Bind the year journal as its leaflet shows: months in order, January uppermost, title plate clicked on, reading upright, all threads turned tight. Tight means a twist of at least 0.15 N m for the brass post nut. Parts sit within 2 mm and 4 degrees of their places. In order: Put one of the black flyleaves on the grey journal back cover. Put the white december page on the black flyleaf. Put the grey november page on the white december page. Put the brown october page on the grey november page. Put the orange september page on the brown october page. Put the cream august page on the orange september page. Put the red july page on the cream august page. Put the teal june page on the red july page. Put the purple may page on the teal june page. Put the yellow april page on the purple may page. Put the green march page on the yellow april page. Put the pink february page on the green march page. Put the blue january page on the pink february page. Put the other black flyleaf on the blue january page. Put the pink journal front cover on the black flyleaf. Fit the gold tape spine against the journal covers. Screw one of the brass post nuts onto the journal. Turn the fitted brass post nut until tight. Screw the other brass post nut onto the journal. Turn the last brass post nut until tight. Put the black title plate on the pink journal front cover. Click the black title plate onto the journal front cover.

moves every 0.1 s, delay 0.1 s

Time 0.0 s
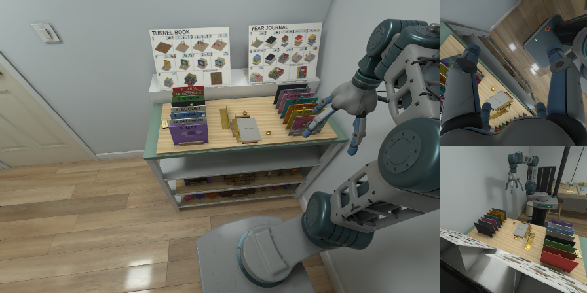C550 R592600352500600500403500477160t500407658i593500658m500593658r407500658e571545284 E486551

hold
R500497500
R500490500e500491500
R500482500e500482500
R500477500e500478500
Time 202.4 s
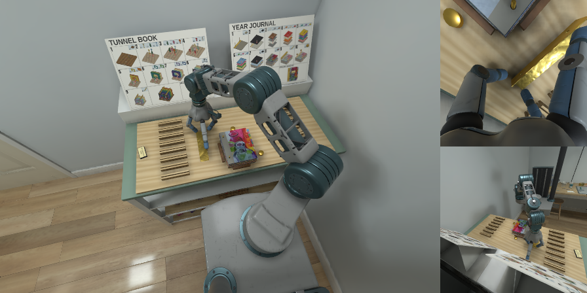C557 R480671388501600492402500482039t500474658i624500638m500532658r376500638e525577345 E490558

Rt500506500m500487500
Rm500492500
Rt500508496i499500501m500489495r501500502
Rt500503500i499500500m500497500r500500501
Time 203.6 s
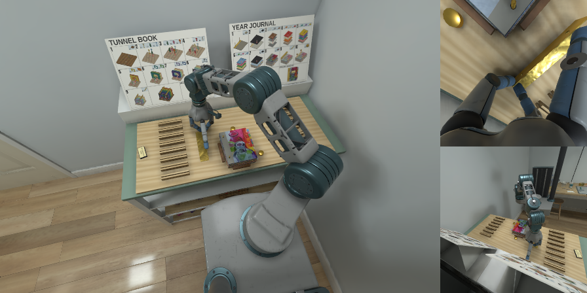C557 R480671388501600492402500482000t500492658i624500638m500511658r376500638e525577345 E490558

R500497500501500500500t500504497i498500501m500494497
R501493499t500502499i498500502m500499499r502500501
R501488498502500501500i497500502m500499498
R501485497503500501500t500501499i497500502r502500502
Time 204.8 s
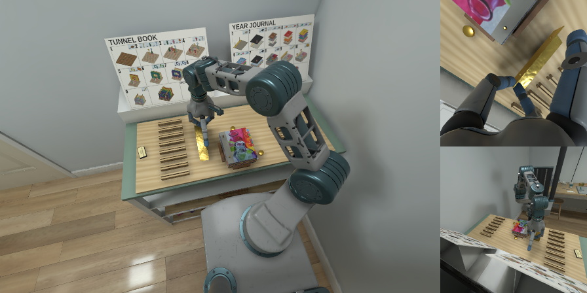C557 R481654382499600503402500482000t500493657i620500641m500511657r380500641e531565333 E490558

R501494497
R501498498500500500500
hold
hold
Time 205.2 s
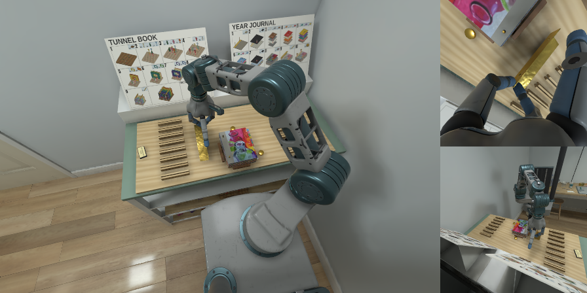C557 R482653380500600503402500482000t500493657i620500641m500511657r380500641e532564331 E490558

hold
R500498500500501500500t500507497i501500500m500488494r501500501
R502489499499506502500t500516490i499500501m500475484r505500504
R504478497496512505500t500525482i496500503m500463471r507500505
R508474494493520507500t500526480i493500505m500462467r507500505
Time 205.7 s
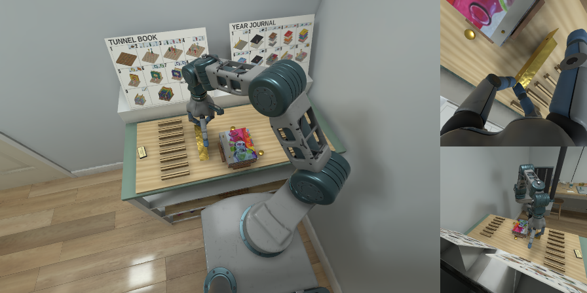C557 R482650380498600502401498488000t500494657i620500641m500509657r382500643e534562331 E490558

R512474490490525507500i493500505r507500505
R516478486487529508500t500525482i493500505r507500505
R519481484485531509500i493500505m500462468r507500505
R521485482484532509500i493500505r507500504
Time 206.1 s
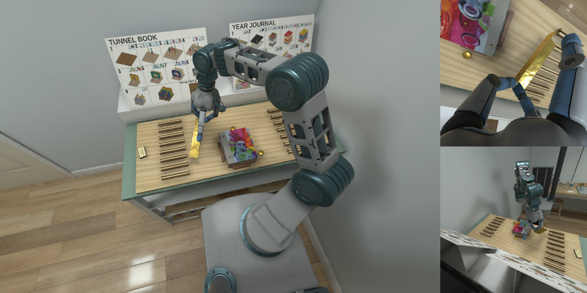C557 R487639375485599491404488527000t500495656i612500647m500509656r390500649e545557330 E490558

R521488481484532508500i493500504r507500504
R521490481483532509500i493500504
R521492482483531509500i492500504r506500503
R522493482483531509500
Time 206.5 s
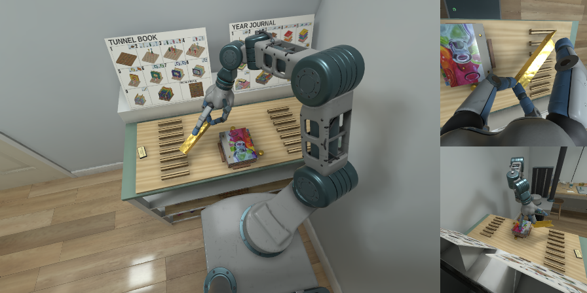C557 R495634367466592482430488570000t500495656i604500652m500509656r397500653e557552326 E490558

R520494482483530510500i495500503r504500502
R520496483483530511500
R519499485483529511500
R519501487482528511500
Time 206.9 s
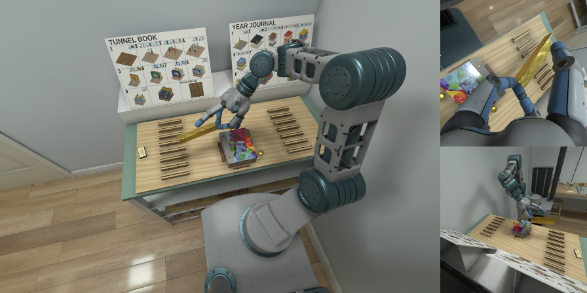C557 R503632359445581481468500595000t500495656i599500655m500509656r402500656e567550318 E490558

R517503487482527512500e522504488
R516505489480526512500
R516506488478524512500
R514508491476521512500
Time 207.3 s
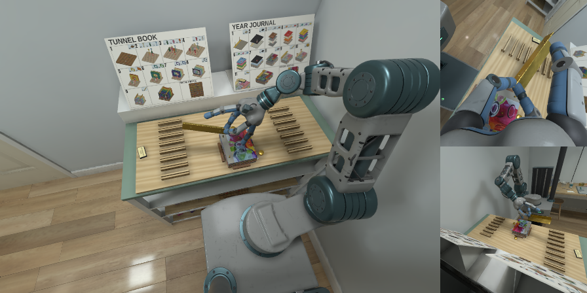C557 R509632354425565487505526597000t500495656i598500656m500509656r402500656e575551315 E490558

R512509490474518513500
R510509490473517514500
R508510490473516513500
R506510489473517512500
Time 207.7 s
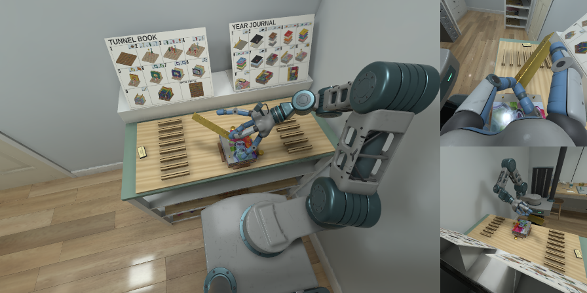C557 R514635350411544489521562575000t500495656i598500656m500509656r402500656e584559322 E490558

R503510488473518511500
R500510486473518511500
R498510486472519510500e515523505
R498512486472519509500i499500500m500462467r501500500
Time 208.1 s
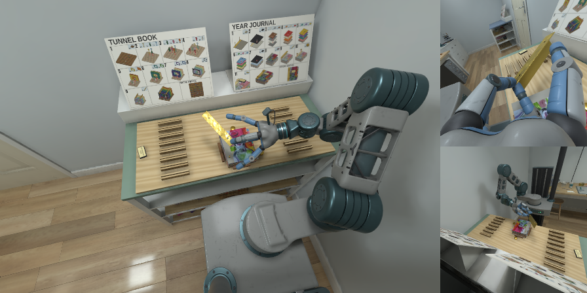C557 R514639345403525500523590537000t500495656i598500656m500509656r402500656e591568327 E490558

R499515486473518509500e514530503
R500519489476516510500e516538508
R501521491479513510500e515543509
R502521495482510509500e514543509
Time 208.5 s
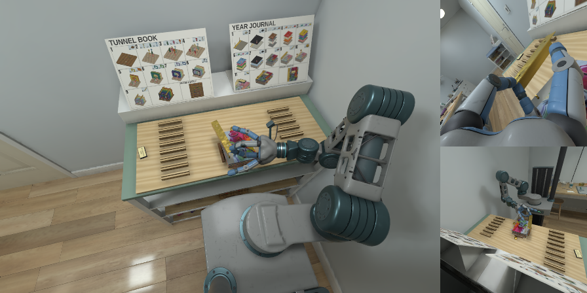C557 R514646340402513517513599495000t500495656i597500656m500509656r403500656e598583330 E490558

R502519496487507508500
R501513498493504504500
hold
R500500500
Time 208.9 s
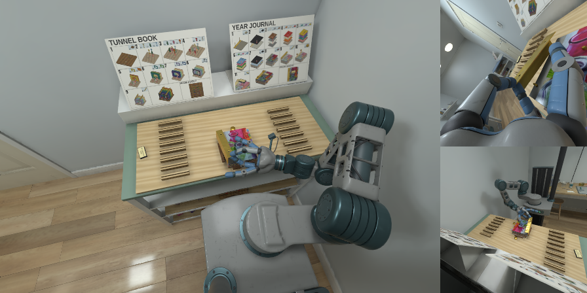C557 R514653339403508525502598479000t500495656i597500656m500509656r403500656e601595332 E490558

hold
hold
hold
R500503500500503499500
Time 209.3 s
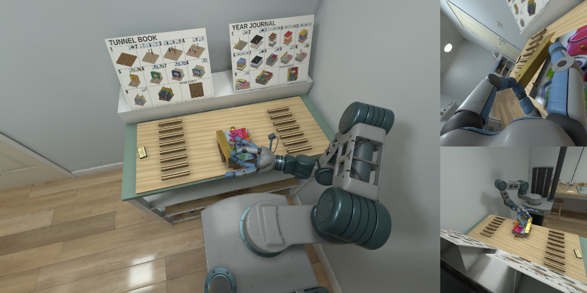C557 R515653339403508524503598479000t500495656i597500656m500509656r403500656e601594332 E490558

R501507501500505499500
R501507500t500524483m500461466
R501505500
R500504500
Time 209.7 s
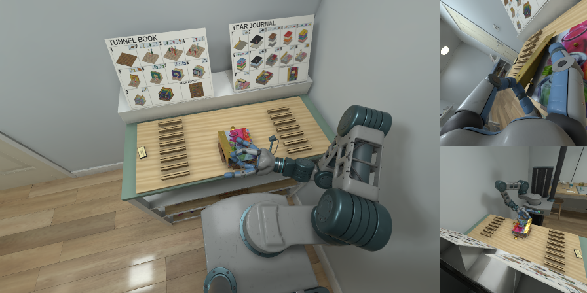C557 R515656339405509529503598479000t500495656i597500656m500509656r403500656e602597331 E490558

R500504500
R500504500
R500504500
hold
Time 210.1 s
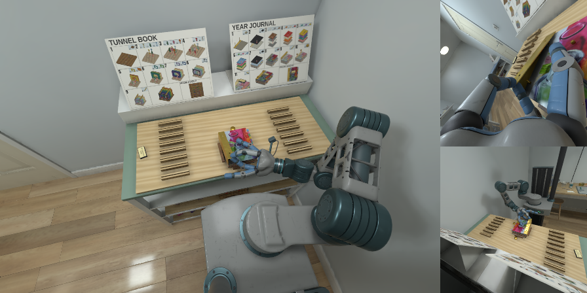C557 R515657339405509529503598479000t500495656i597500656m500509656r403500656e602599332 E490558

hold
hold
R501499500t500513492m500478485
Rt500501500m500501500
R501498500501501499500t500498500m500502500
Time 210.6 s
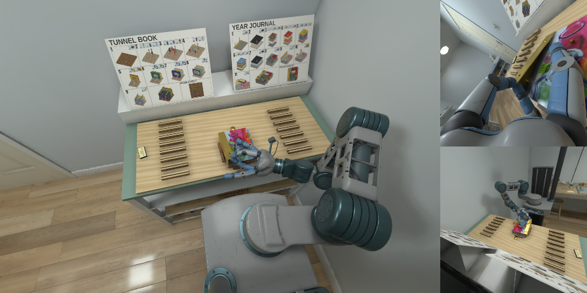C557 R515657339405509529503598479000t500495656i597500656m500509656r403500656e602599332 E490558

R500498500501501497500t500496500m500504500
R500500498501500496500t500491500i508500496m500505500r492500496
R500503497501500496500t500490500i514500492m500506500r483500490
R501505495501500497500t500493501i519500489r482500489
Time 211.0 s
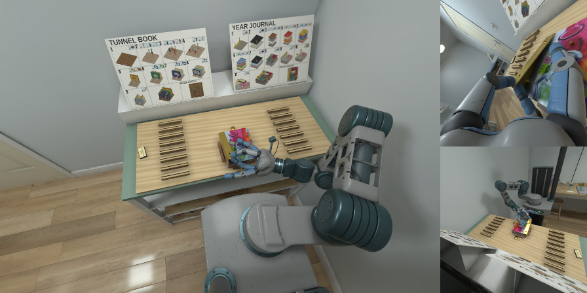C557 R515657339405513529507598480007t500488657i600500654m500514657r400500654e602596331 E490558

R501505495501500497500i515500490r483500489
R501504496500500497500i511500492r487500491e499495495
R501503497500500496500i509500492e497491493
R502503497501500497500i507500495r495500496e498492492
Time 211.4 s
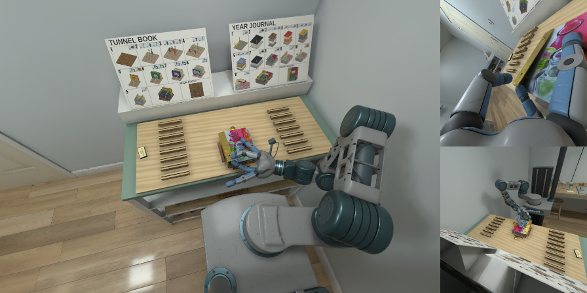C557 R516659337406517530511597481016t500483657i618500643m500518657r380500642e602594329 E490558

R502503497501500498500i504500497m500499500e499494493
R502503498501500498500i502500498r498500498e498495492
R502503498500500498500i501500499e498496491
R502502497m500499500e499497491
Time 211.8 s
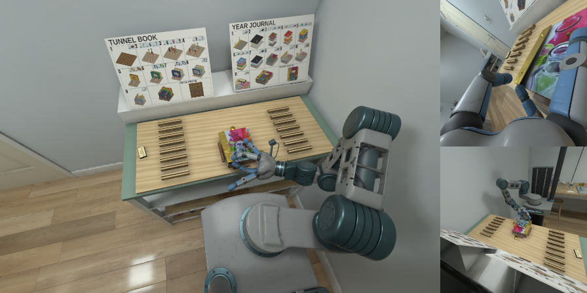C557 R517660336407520530515597482015t500483657i623500639m500518657r377500639e601592325 E490558

R501501496500500499500
R501500497
hold
hold
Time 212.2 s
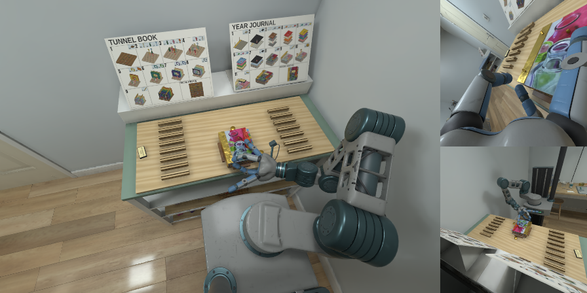C557 R517661335407521530516597482014t500483657i624500638m500517657r376500638e601591323 E490558

hold
R500491503505496496500t500499500m500501500e493482492
R500483507510492492500e485462484
R499480513514489489500e480454484
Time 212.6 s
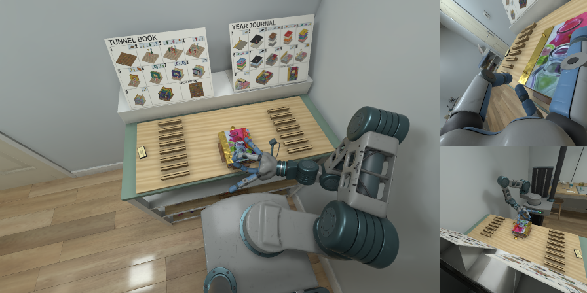C557 R517657336407524526522597490015t500483657i624500638m500517657r376500638e598583320 E490558

R499481518518485487500e479456489
R498483523521482485500e478460493
R497485525522480485500e478469493
R496487526523478485500
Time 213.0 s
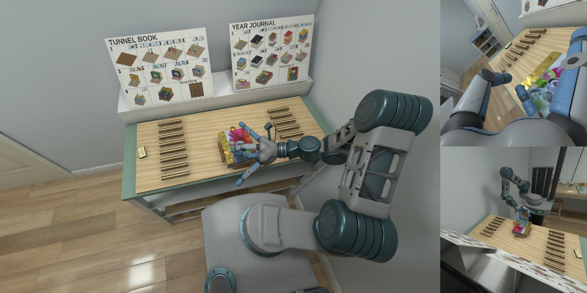C557 R517650345408538512540588526016t500482657i624500638m500518657r376500638e589567316 E490558

R496489526524478484500
R496490525524478485500
R496491522523477485500
R498492520523477486500
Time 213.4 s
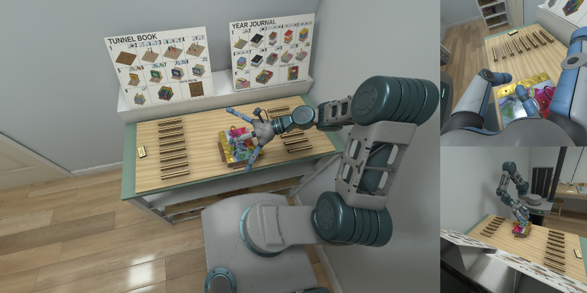C557 R516645355418557499542561567016t500482657i624500638m500518657r376500638e581559316 E490558

R498493518523476486500
R498494517523475487500
R498496515521476488500
R499498509513485493500
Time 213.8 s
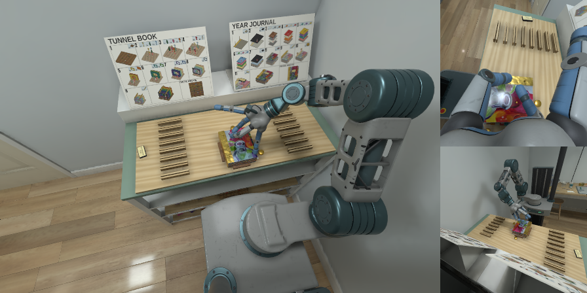C557 R516643362432573493520528594016t500482657i624500638m500518657r376500638e575556316 E490558

hold
hold
hold
Rm500500501
Rt500489504i496500504m500511504r504500503
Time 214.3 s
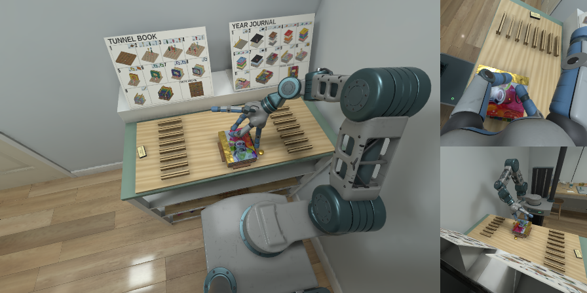C557 R515643363434575493517524596016t500482657i624500638m500518657r376500638e575555316 E490558

Rt500465508i486500511m500535508r513500511
Rt500445505i476500516m500560504r524500516
Rt500443498i474500516m500565497r526500516
Rt500455493i480500511m500548493r520500511
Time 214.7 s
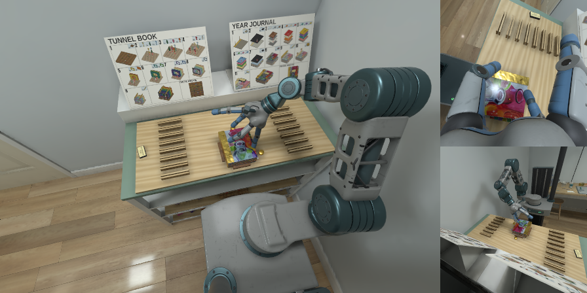C557 R515643363434575493517524596117t500432664i604500652m500568664r395500652e575555316 E490558

Rt500475493r511500505
Ri495500502
hold
R500500501501498499500t500505500i493500500m500495499r507500500
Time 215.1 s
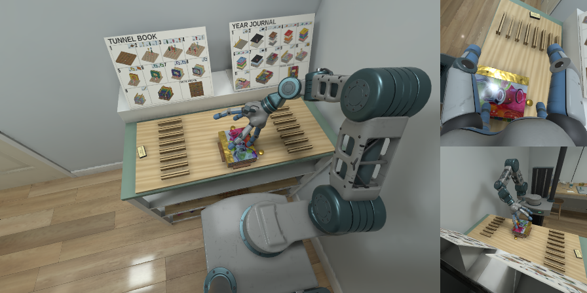C557 R515643363434575493517524596160t500407657i593500658m500593658r406500658e575555316 E490558

R500499507508489494500t500512500i488500500m500488499r512500500
R500498513515478489500t500512500i488500500r512500500
R499498515517471488500t500511500i489500500m500489500r511500500
R499499516516470488500t500511500i489500500m500488500r511500500
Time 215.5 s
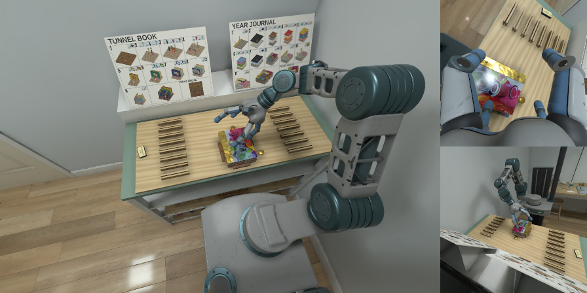C557 R516643367446584490491506599142t500420658i581500658m500581657r419500658e571555318 E490558

R500500518515470488500t500511500i489500500m500488500r511500500
R499501519514469487500t500511500i489500500m500489500r511500500e484507512
R498503521513469486500t500511500i489500500m500489500r511500500e482509512
R498504523513470486500t500511500i489500500m500488500r511500500e478508511
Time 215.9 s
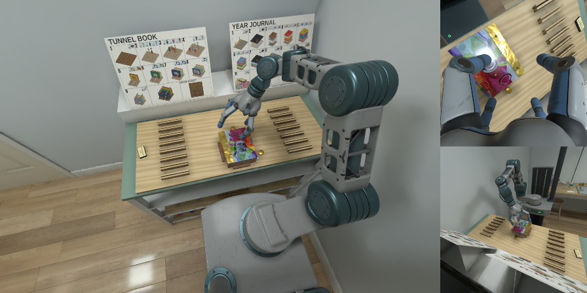C557 R517645375468594489447492585115t500434658i568500658m500568658r431500658e564558324 E490558

R498506526512470486500t500511500i489500500m500488500r511500500e477510510
R498508527512471486500t500511500i489500500m500488500r511500500
R498511524510474487500t500512500i489500500m500488500r511500500
R498515520508476488500t500512500i488500500m500488500r511500500
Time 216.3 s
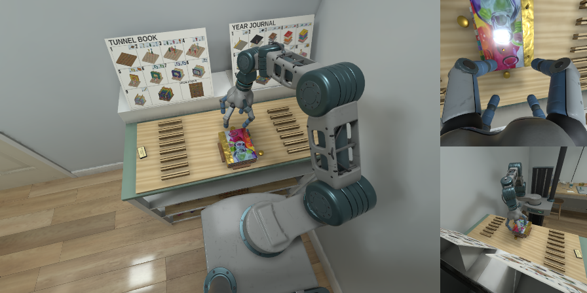C557 R517648386490599495416494554088t500447658i556500658m500554658r444500658e555563329 E490558

R499520515506479491500t500512500i488500500m500488500r512500500
R500521509504483494500t500513500i488500500m500488500r512500500
R500514504503490496500t500513500i487500500m500487500r513500500
R500506501t500513500i487500500m500487500r513500500
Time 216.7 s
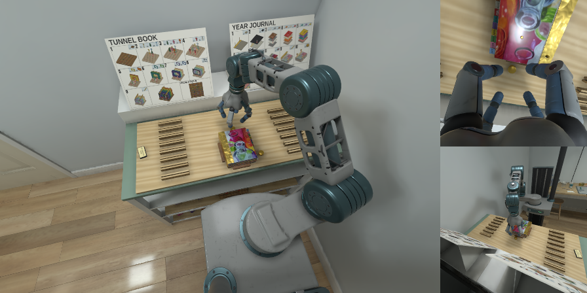C557 R517656391500600499405500531058t500463658i542500658m500541658r457500658e549567331 E490558

Rt500506500i487500500m500488500r514500500
Rt500505499i493500499m500494499r507500499
Ri494500499m500495499r506500499
Rt500506498i493500497m500493497r507500497
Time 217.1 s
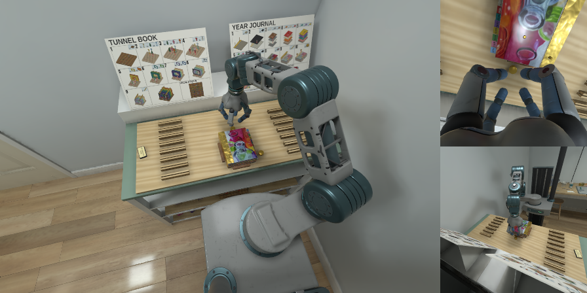C557 R517656391501600500405501531040t500471657i531500658m500530657r469500658e549567331 E490558

R499499500499500500500t500505500i495500500m500496500r505500500
R496493502496502499500m500497501
R493491504491505498500t500503501i498500501m500498501r502500501
R490504502487507497500t500504501i496500501m500497501r504500501
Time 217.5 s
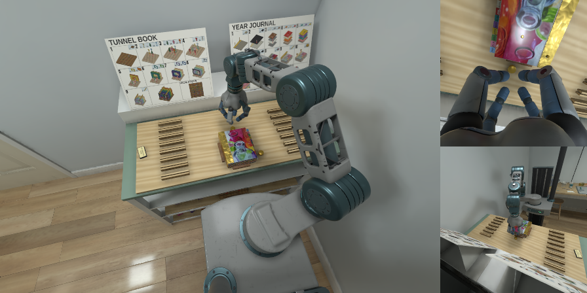C557 R515654391502600494406504534031t500476657i526500657m500526657r474500657e548568335 E490558

R489520498486507496500t500505500i495500500m500495500r505500500
R490525496486507497500t500505500i495500500r505500500
R491522497487506498500t500506500i495500500m500495500r505500500
R494521498489505499500t500505500i495500500m500495500r505500500
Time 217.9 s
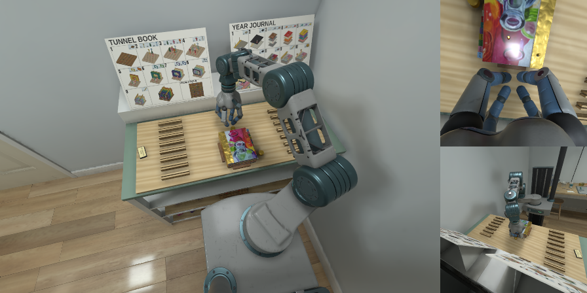C557 R511662390505596473410516541020t500482658i521500657m500521657r479500657e542575349 E490558

R496520499492504499500t500505500i495500500m500495500r505500500
R498518499t500506500i495500500m500495500r505500500
R500516499499501500500t500505500i495500500m500495500r505500500
R500513499t500506500i495500500m500495500r505500500
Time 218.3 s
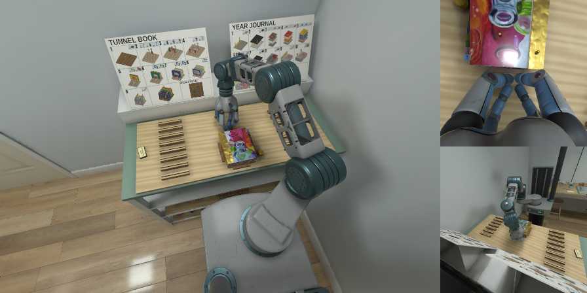C557 R510670389505594466412520543008t500489658i515500658m500515658r485500658e540580355 E490558

R500510500t500506500i495500500m500495500r505500500
Ri494500500m500495500r506500500
R500502500t500504499i493500499m500495500r506500499
Ri492500499m500494500r507500499
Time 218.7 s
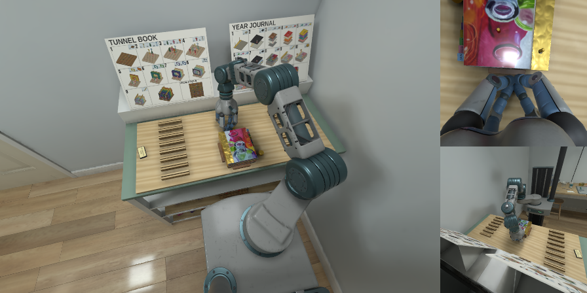C557 R510673389504594466412520544001t500491659i513500659m500511658r488500659e540581356 E490558

Rt500506496i492500496m500494497r507500496
R500501500t500507496i491500495m500493496r508500496
R505502501t500506497i492500495m500494496
R510502503499499500500t500506497i491500495m500494496r508500496e506507502
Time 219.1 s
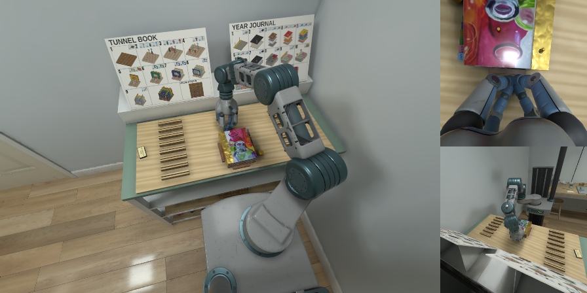C557 R511673389504594466412519543000t500491659i512500659m500510658r489500658e540581356 E490558

R514501504i492500496m500494497
R517501505
R518501505r506500497
R518501505t500508495i488500493m500490494r511500494
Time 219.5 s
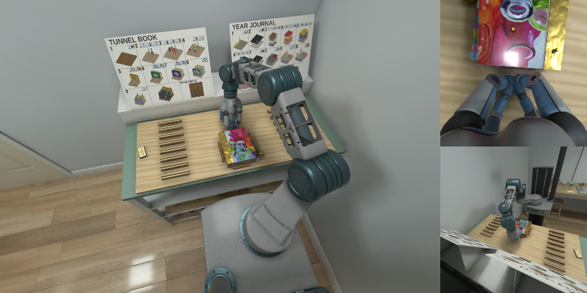C557 R517673391504594466412520542000t500491659i512500659m500510658r489500658e544582356 E490558

R518501506t500511494i484500491m500486492r515500492
R517501506500501500500
R516501506
R517501505r515500492
